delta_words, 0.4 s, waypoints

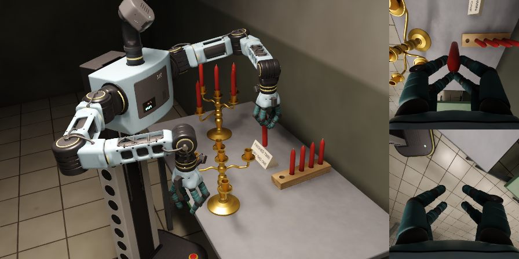R -67 767 908, 0 100 0, 83 1 -56, 28, tips 19 -22 131, 19 22 131, -19 22 131, -19 -22 131. L 226 753 1332, 1 100 -1, 92 -1 39, 14, tips 19 15 131, 19 -15 131, -19 -5 130, -19 5 130. Base. Camera 1828, -3 50 87, 100 7 0

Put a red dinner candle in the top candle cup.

R right 0 tipaway 0 close 1t500500500i500500500m500500500r500500500 L left 98 up 59 near 38 tipaway 1 ccw 36 tipleft 1 close 14t500485494i500524489m500522487r500479487 B500500500
